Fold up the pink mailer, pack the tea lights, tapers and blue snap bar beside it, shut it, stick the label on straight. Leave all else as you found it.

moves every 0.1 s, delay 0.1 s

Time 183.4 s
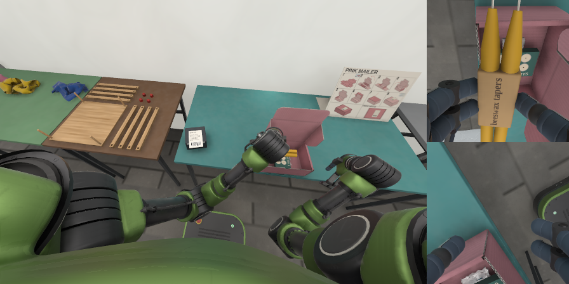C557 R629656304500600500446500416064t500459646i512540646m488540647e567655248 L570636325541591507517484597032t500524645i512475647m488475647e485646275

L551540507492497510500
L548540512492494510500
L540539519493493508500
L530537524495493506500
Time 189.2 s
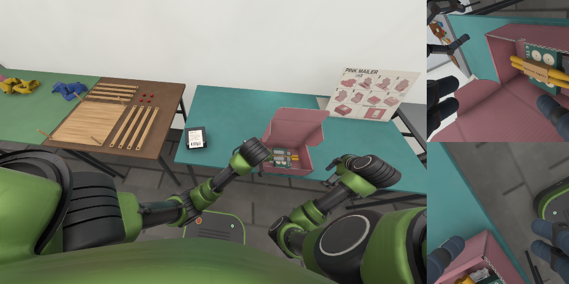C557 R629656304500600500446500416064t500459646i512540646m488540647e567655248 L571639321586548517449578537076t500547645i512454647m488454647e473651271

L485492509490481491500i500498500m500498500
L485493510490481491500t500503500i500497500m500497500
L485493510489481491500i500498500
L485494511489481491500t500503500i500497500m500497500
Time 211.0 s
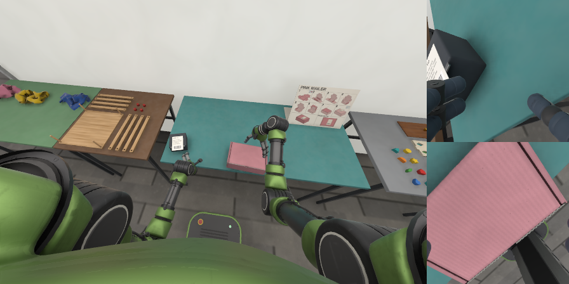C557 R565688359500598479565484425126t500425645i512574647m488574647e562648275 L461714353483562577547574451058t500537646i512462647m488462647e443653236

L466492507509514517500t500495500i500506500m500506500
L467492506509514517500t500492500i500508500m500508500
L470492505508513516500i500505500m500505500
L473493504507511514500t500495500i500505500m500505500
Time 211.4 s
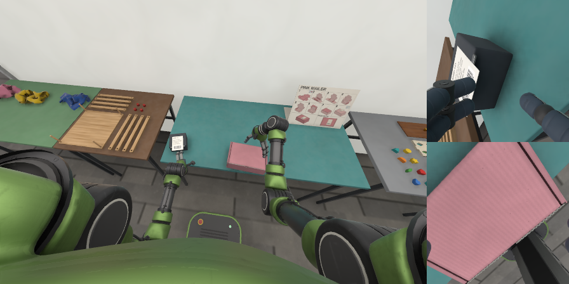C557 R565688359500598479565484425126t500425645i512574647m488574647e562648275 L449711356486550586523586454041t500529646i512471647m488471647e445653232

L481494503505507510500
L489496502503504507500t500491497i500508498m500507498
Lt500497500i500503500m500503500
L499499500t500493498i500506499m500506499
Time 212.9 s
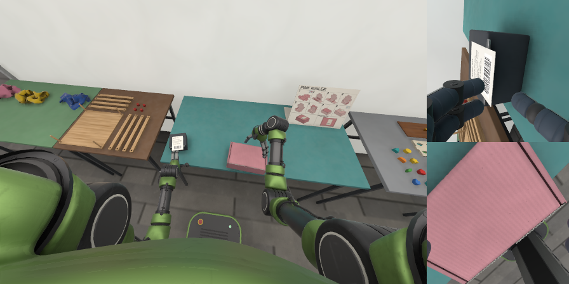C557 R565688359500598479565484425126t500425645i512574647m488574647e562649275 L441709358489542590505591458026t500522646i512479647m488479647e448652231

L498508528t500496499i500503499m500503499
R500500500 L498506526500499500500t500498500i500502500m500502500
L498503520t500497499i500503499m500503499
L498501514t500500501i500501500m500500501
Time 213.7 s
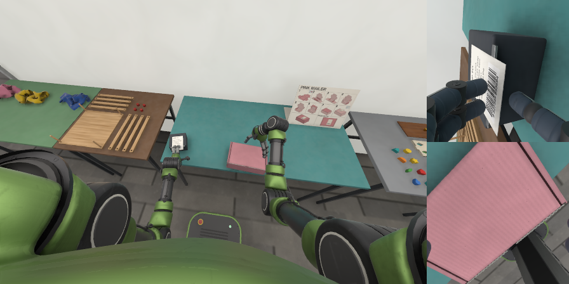C557 R565688359500598479565484425126t500425645i512574647m488574647e562649275 L440712370488542590505591458021t500520646i512481646m488481647e448655243

Lt500494499i500503500m500505499
Li500504500m500506499
Lt500494500m500506500
Lt500495500i500504500m500505500
Lt500495500i500504500m500505500
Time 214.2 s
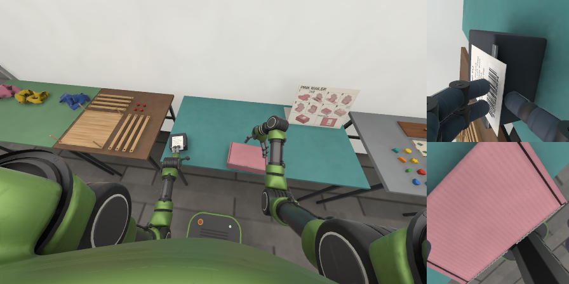C557 R565688359500598479565484425126t500425645i512574647m488574647e562649274 L440712370488542590505591458012t500515645i512485646m488486646e448655243

Lt500495500m500506500
Lt500495500i500504501m500505500
Lt500495500i500504500m500505500
Li500504501m500501500
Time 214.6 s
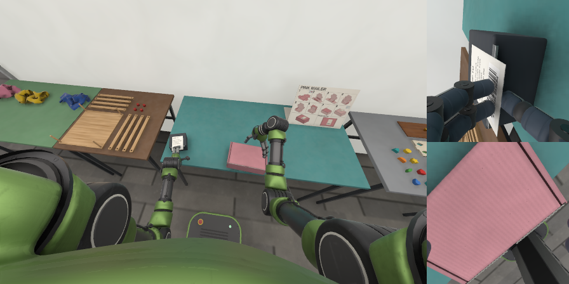C557 R565688359500598479565484425126t500425645i512574647m488574647e562649274 L440712370488542590505591458003t500509646i512488646m488491647e448655243

Li500505500
L500500500t500498499i500501500m500503499
Lt500494497i500503498m500507497
Lt500490495i500506496m500510496
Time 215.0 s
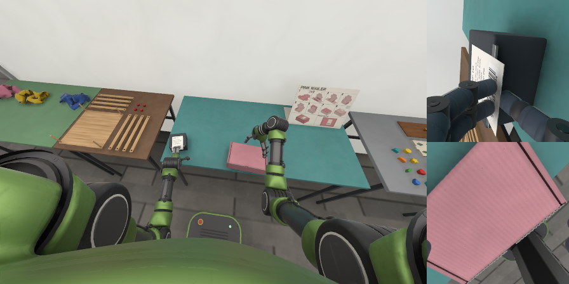C557 R565688359500598479565484425126t500425645i512574647m488574647e562649275 L440712370488542590505591458000t500508646i512491648m488491648e447655243

Lt500488494i500508496m500511495
L500499500
L500494500
L500488500
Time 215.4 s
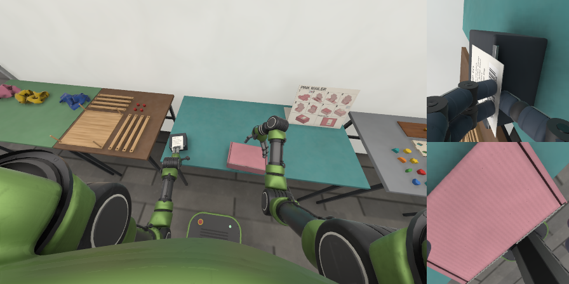C557 R565688359500598479565484425126t500425645i512574647m488574647e562649275 L440712370488542590505591459000t500506645i512491646m488492647e448655243

L499482501m500510496
L499479502t500491496
L499474505i500508497m500510496
L499471507
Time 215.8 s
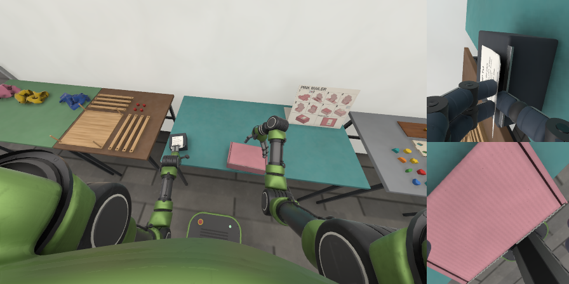C557 R565688359500598479565484425126t500425645i512574647m488574647e563649274 L440708371488542590505591458000t500505644i512492646m488492647e448655242

L499465507502500500500
L499462505503500500500
L499462502504500500500
L500466500504500500500
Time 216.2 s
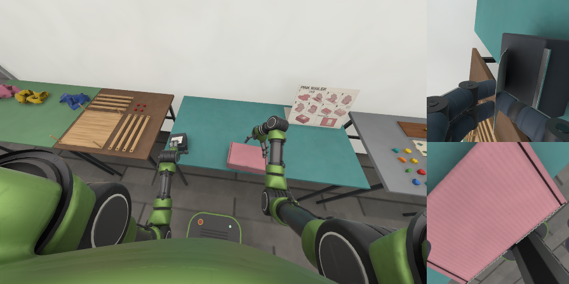C557 R565688359500598479565484425126t500425645i512574647m488574647e562649274 L440696373488541590505591460000t500505644i512492646m488493647e448655244

L500477498
hold
L500496499
hold
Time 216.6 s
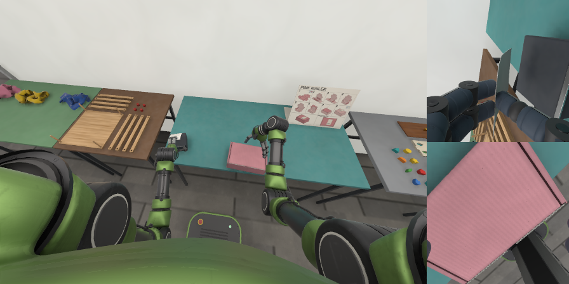C557 R565688359500598479565484425126t500425645i512574647m488574647e562649275 L440687373488538592505593462000t500505644i512492646m488493647e448655243

hold
hold
R515503501501492500500 L521496505501503500500
R529506503503485501500 L542493510502506500500
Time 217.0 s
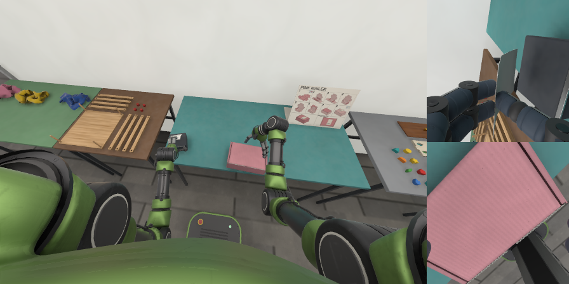C557 R565688359500598479565484425126t500425645i512574647m488574647e562649274 L440687374488538592505593463000t500505644i512492646m488493647e448655243

R541509506504479502500 L560490513502509500500
R542510507506477503500 L564491511501509500500
R541509506507477503500 L565491508500509499500
R539508505508478504500 L566492505499509499500
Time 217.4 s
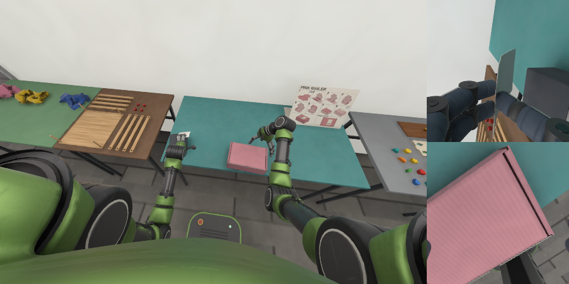C557 R576691361502598483579488440126t500425645i512574647m488574647e567647278 L457685377495536593502593464000t500505644i512492646m488493647e446655247

R537506505509479505500 L565492501499508499500t500492497i500509496
R535505505510480505500 L566493498498508500500
R532504505511481506500 L565495494498507500500
R529503504511483505500 L566496491497507500500
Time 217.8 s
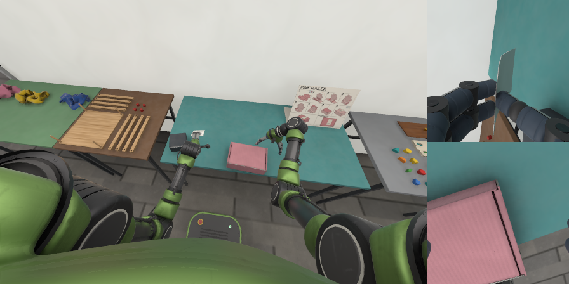C557 R589693363500600493592498461126t500425645i512574647m488574647e573645280 L479682378504537593500593463000t500505645i512492646m488493647e446656253

R522501503509487504500 L565497488497506500500
R514500501506492503500 L565498486497505501500
R506499500503496502500 L564498483497504502500
L563499481497503502500
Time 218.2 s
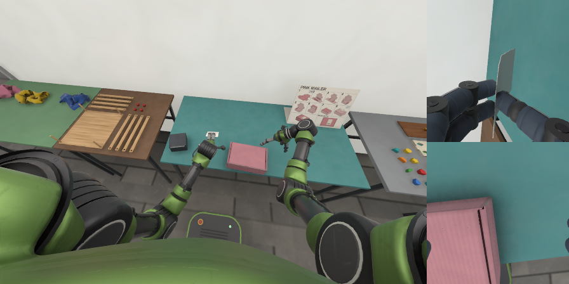C557 R597694365494600504597506477126t500425645i512574647m488574647e578643281 L502681375510540591496591460000t500505645i512492646m488493647e450655260

L562500478498503502500
L561501477499503501500
L561502475500503501500
L561503474501503500500
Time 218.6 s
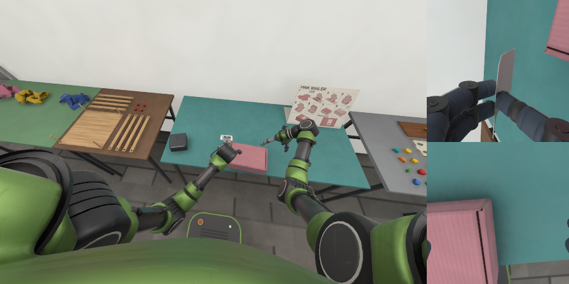C557 R598694365493600505597507479126t500425645i512574647m488574647e579642282 L524682368512543590492590458000t500505645i512492646m488493647e457654265

L561504473502504499500
L559504473503505498500
L552507474504505497500
L542512477503504497500
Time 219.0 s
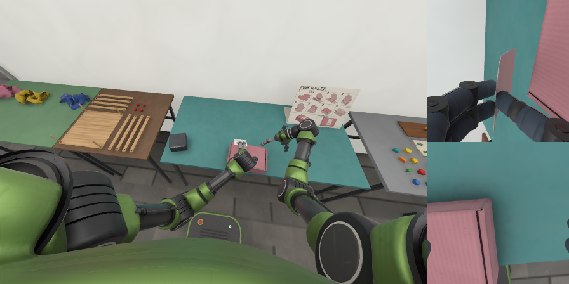C557 R598694365494600505597507478126t500425645i512574647m488574647e578642282 L545683359515541590491591460000t500505645i512492646m488493647e466653268

L526521483501503498500
L512526489498502499500
R498500499 L502528492495501501500
R496501499 L498525492492501501500
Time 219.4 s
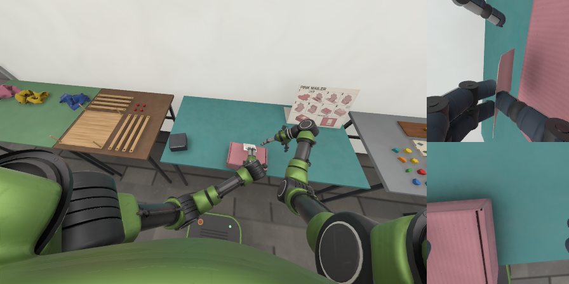C557 R598694365493600505597507478126t500425645i512574647m488574647e578642282 L556689353519539590492592462000t500505645i512492646m488493647e471652268

R486505499 L497521491488501502500
R475510499 L497518491485500503500
R463515499 L498516493482500504500
R457517499 L498515494481500504500t500493497i500510495
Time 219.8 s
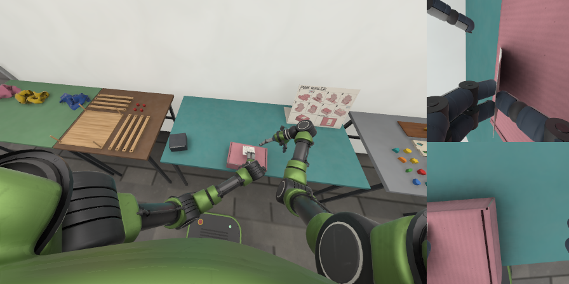C557 R594696365493600505597507478126t500425645i512574647m488574647e577643281 L556697350519550585489587452000t500505645i512492646m488493647e472651269

R464515498 L498514496480500504500
R475510498 L498513497482500504500
R488504498 L499510498486500503500
L499507498490500502500
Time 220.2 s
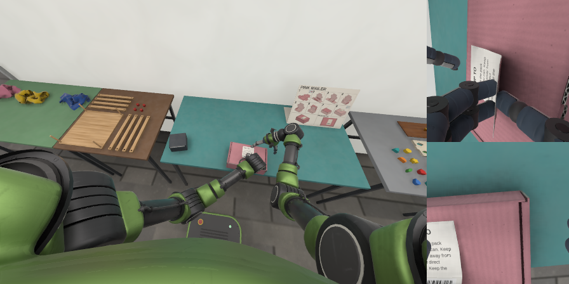C557 R582702365494600505597507478126t500425645i512574647m488574647e571646278 L556703348516568572485573434000t500505645i512492646m488493647e477649274

R498499499
hold
hold
hold
